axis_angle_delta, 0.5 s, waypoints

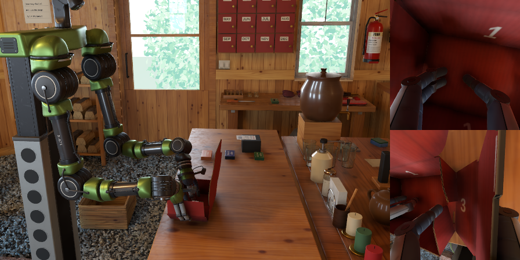R 524 -128 874, 31 35 -88, 3 -93 -36, 50, tips 0 -32 145, 12 37 147, -12 33 147. L 537 49 843, 27 11 -95, 4 -99 -11, 29, tips 0 24 145, 12 -22 146, -12 -23 146. Base. Camera 716 -1502 1650, -11 95 -30, 99 11 -1

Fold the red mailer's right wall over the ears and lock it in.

right position: 0.1 -0.2 5.1; rotation: 0.96 -0.29 0.07 5.4; gripper: 4.6; thumb: 0.0 -0.1 0.0; index: 0.0 -0.6 0.0; middle: 0.0 -0.1 0.0
left position: -0.2 0.2 -1.7; rotation: 0.89 0.46 0.03 1.9; gripper: 5.1; thumb: 0.0 2.2 0.4; index: 0.0 0.0 -0.1; middle: 0.0 0.0 0.0
base: 0.0 0.0 0.0
